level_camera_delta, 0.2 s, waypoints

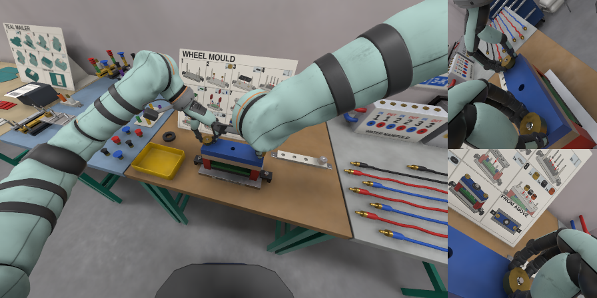R 99 318 259, 0 100 -1, 55 1 84, 17, tips 4 24 103, 22 51 104, 2 55 105. L -49 318 305, 1 100 0, -99 1 15, 19, tips 20 -24 104, 18 -58 106, 6 -53 104. Base. Head 1 39. Camera 1302, 0 77 64, 100 0 0

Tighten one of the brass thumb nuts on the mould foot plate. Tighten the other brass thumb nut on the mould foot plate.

R502498500501525499484t512530486i496488495m501485493 L500499496500525501483t497472487i499519493m499512494 B500500500 E501500
